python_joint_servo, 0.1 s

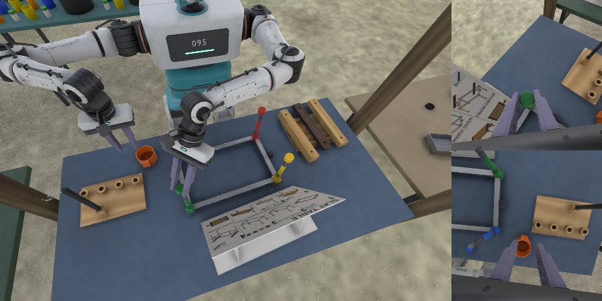R joints 109 68 -94 120 104 -99 50, 373 -300 248, 0 0 -100, 4 -100 0, 38. L joints 99 -1 -90 71 83 -67 32, 563 -152 255, 37 -34 -86, -68 -73 0, 29. Torso joints 387. Base. Camera 806 -91 854, -48 15 -86, 25 97 3
right.servo_j([1.909, 1.189, -1.634, 2.086, 1.807, -1.729, 0.870])
right.gripper.move(0.038)
left.servo_j([1.724, -0.018, -1.565, 1.232, 1.447, -1.165, 0.557])
left.gripper.move(0.029)
torso.move(0.387)
base.move(0.000, 0.000, 0.000)

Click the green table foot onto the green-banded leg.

left.servo_j([1.711, -0.017, -1.573, 1.237, 1.434, -1.155, 0.563])
left.gripper.move(0.000)
